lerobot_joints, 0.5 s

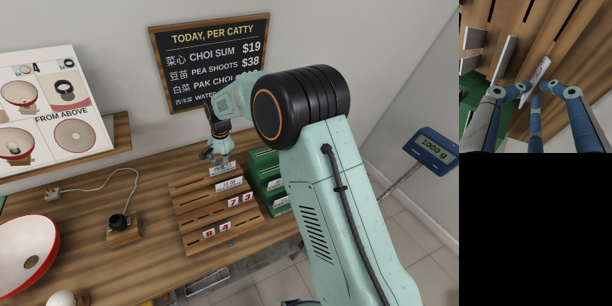R joints -14 38 84 -3 51 4, 542 136 926, -1 -1 -100, 98 19 -1, 17, tips 0 -16 146, 14 8 147, -14 8 146. Torso joints 285. Base. Head -10 48. Camera 49 196 1535, 66 -12 -74, -18 -98 0
{"j1.pos": -13.8, "j2.pos": 38.4, "j3.pos": 84.0, "j4.pos": -2.6, "j5.pos": 51.4, "j6.pos": 4.2, "grip.pos": 12, "thumb_x.pos": 0.0, "thumb_y.pos": -16.4, "thumb_z.pos": 146.2, "index_x.pos": 14.1, "index_y.pos": 8.1, "index_z.pos": 146.5, "middle_x.pos": -14.2, "middle_y.pos": 8.4, "middle_z.pos": 146.5, "t1.pos": 285.3, "forward.pos": 0.0, "left.pos": 0.0, "turn_left.pos": 0.0, "pan.pos": -10.4, "tilt.pos": 48.1}

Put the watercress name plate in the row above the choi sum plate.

{"j1.pos": -13.8, "j2.pos": 39.1, "j3.pos": 84.9, "j4.pos": -2.6, "j5.pos": 49.7, "j6.pos": 4.1, "grip.pos": 2, "thumb_x.pos": 0.0, "thumb_y.pos": -10.3, "thumb_z.pos": 146.2, "index_x.pos": 7.1, "index_y.pos": 3.6, "index_z.pos": 146.7, "middle_x.pos": -7.3, "middle_y.pos": 3.8, "middle_z.pos": 146.6, "t1.pos": 285.4, "forward.pos": 0.0, "left.pos": 0.0, "turn_left.pos": 0.0, "pan.pos": -10.4, "tilt.pos": 48.3}
